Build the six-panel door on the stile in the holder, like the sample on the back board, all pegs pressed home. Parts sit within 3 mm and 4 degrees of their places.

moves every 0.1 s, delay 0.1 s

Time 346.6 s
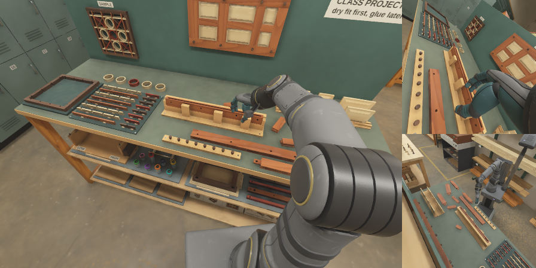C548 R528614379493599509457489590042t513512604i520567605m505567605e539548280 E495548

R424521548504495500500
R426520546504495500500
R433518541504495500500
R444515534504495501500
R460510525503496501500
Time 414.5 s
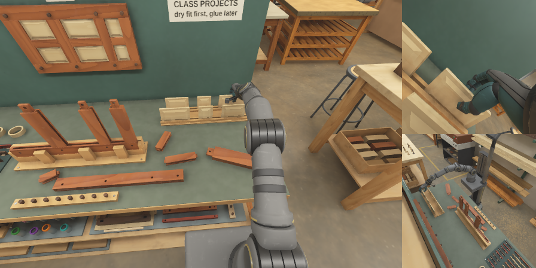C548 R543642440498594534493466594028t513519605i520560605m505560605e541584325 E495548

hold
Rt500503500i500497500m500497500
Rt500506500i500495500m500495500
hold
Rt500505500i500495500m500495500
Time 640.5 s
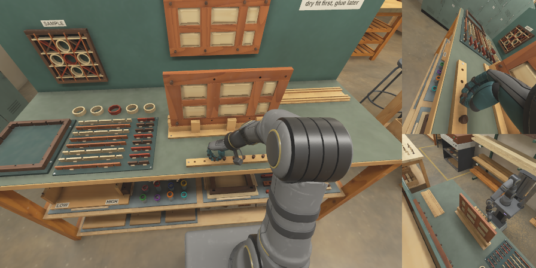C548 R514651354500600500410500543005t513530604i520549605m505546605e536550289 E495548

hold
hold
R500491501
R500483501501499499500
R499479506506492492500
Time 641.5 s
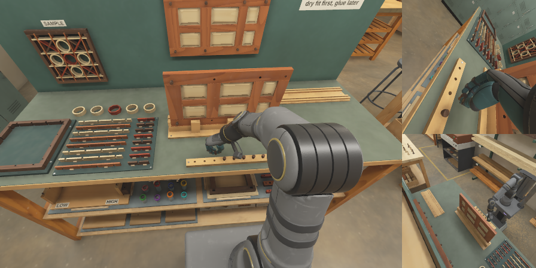C548 R514644359522595522404517522005t513530604i520549605m505546605e534548283 E495548

R495498531525471470500
R493498535525470471500
R493497536525470472500
R493497535526470472500
R496498529526470473500t499509497m501497499
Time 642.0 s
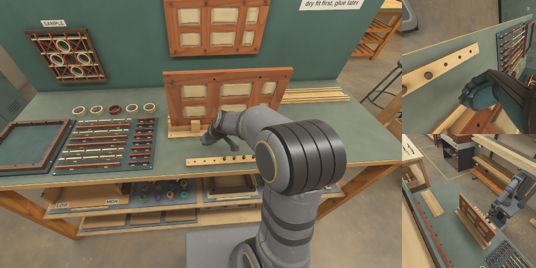C548 R513643374538568563415552496005t513530604i519549605m505546605e530550286 E495548

R498499523526470474500
R502500515526469474500
R504501509527468475500
R507501504527468475500
R507501502526469477500
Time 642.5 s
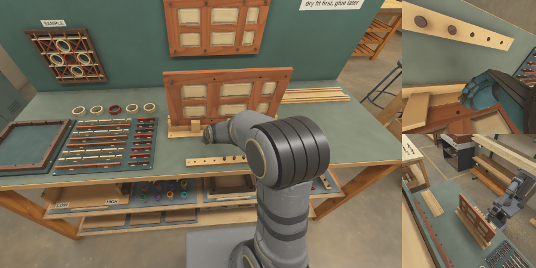C548 R513641382518523596446584490005t512530604i520549605m506547605e529551288 E495548

R505501509522473481500
R503501517516479485500e506508519
R502501521510487491500
R501500519
hold
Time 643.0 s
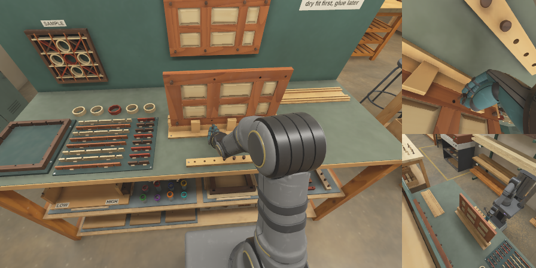C548 R513641388493500600466594497005t512530604i520549605m506547605e531553295 E495548

R500499506
hold
hold
hold
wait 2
R500500502501502500500m499496497
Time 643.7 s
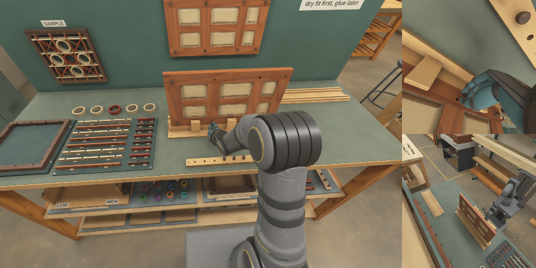C548 R513641389493500600466594498005t512530604i520549605m506547605e531554295 E495548

R500501503502503500500
R499501504
R499500505
R500500506
R500500506
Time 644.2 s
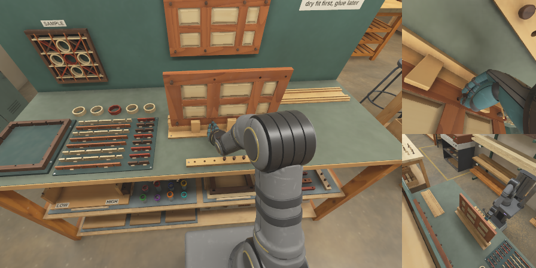C548 R513641391495498600466594500005t512530604i520549605m505547605e530555296 E495548

hold
hold
hold
hold
hold
hold
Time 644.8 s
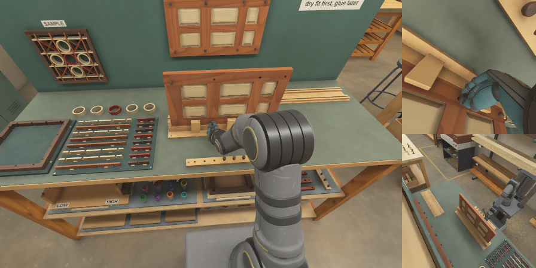C548 R513641392495498600466594500005t512530604i519548605m505546604e530555297 E495548

Rt501509497m500497499
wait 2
R500500502
R500500500
R500500499
R501500498
R502500498
R503499499
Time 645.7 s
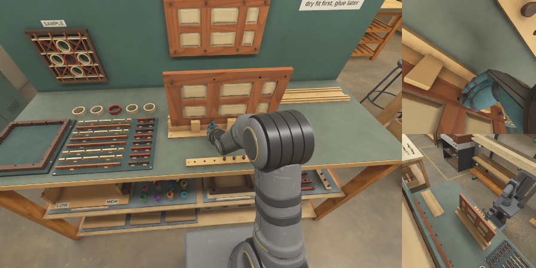C548 R513641391495498600466594500005t512530604i519549605m505547605e530555297 E495548

R503499501
R502499503
R501500505
R500500505
R500500504
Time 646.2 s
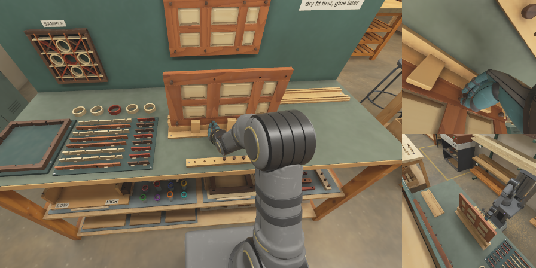C548 R513641392495498600466594500005t512530604i519549605m505547605e530555297 E495548

hold
hold
R501500501
hold
hold
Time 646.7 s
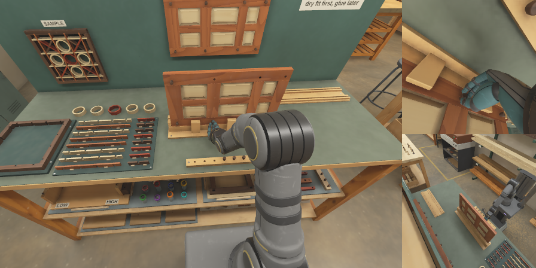C548 R513641392495498600466594500005t512530604i519549605m505547605e530555297 E495548

hold
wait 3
R501500501
hold
Rt502509497m500497500
hold
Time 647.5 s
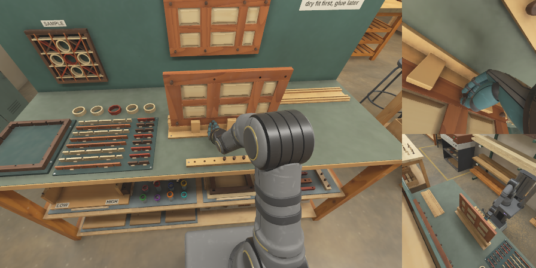C548 R513641392495498600466594500005t512530604i519549605m505547605e530555297 E495548

hold
R500500500500505500500t502513495i499491497m500495498
R498500501500508501500t502515494m500494497
R498500503499508507500i499490496
R499499505499506513500
